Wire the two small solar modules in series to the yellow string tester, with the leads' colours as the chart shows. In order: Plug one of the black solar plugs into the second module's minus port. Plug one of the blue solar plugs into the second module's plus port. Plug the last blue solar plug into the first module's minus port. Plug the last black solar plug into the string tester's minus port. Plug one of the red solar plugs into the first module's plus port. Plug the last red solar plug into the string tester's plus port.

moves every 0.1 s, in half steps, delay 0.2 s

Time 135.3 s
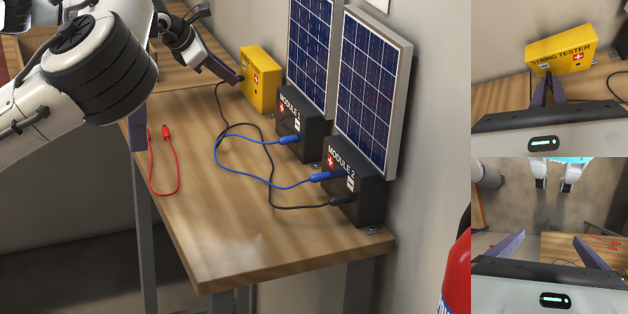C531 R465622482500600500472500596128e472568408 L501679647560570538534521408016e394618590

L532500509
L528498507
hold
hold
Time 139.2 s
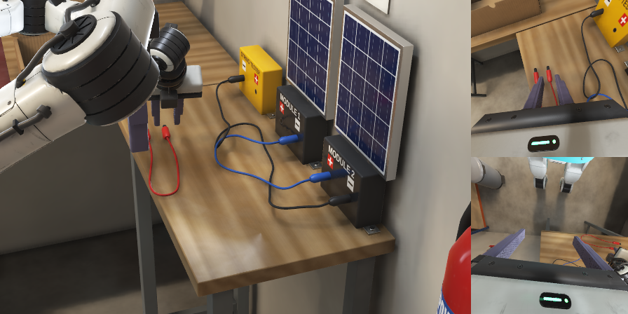C531 R466623482500600500472500596128e472568408 L466679591489582557598500519030e406617585

L502504499
hold
hold
hold
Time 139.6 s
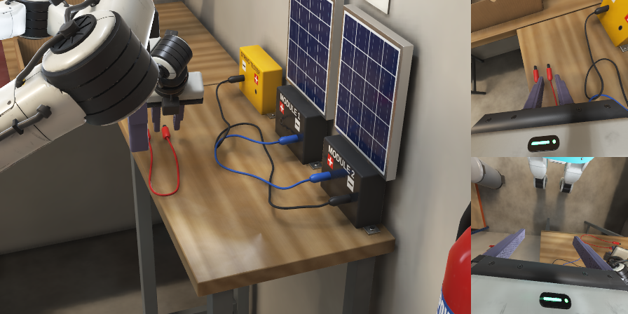C531 R465623482500600500472500596128e472568408 L466681591489582557598500520030e406618585

L498508517
L496516531497500500500
L493526530
L496530521
L498528511
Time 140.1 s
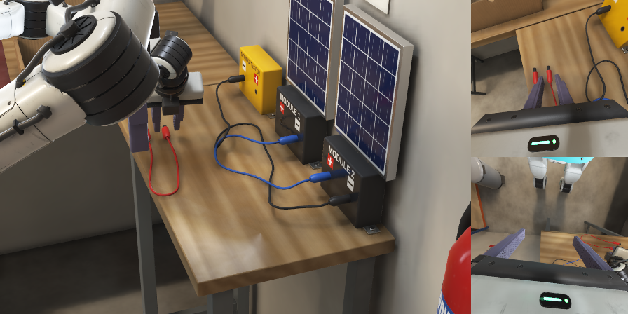C531 R465623482500600500472500596128e472568408 L465683595489582556598500520030e404619586

L500522503
hold
hold
L500500500
